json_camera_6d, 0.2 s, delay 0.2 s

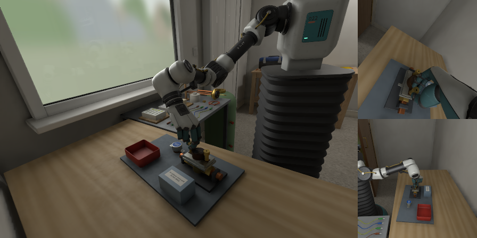R 39 82 551, 8 91 40, 52 30 -80, 9, tips 16 35 124, 24 59 125, 5 58 125, -10 43 56, -22 42 51. Base. Camera 412, -8 -91 -40
{"arm": {"position": [0.039, 0.082, 0.551], "rotation": [0.848, -0.277, 0.451, 0.523, 0.304, -0.797], "gripper": 0.009, "thumb": [0.016, 0.035, 0.124], "index": [0.024, 0.059, 0.125], "middle": [0.005, 0.058, 0.125], "ring": [-0.010, 0.043, 0.056], "little": [-0.022, 0.042, 0.051]}, "base": [0.000, 0.000, 0.000]}

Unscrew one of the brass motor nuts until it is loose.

{"arm": {"position": [0.040, 0.083, 0.551], "rotation": [0.925, -0.226, 0.307, 0.371, 0.346, -0.862], "gripper": 0.017, "thumb": [0.015, 0.030, 0.124], "index": [0.024, 0.063, 0.125], "middle": [0.005, 0.063, 0.125], "ring": [-0.010, 0.043, 0.056], "little": [-0.021, 0.041, 0.051]}, "base": [0.000, 0.000, 0.000]}
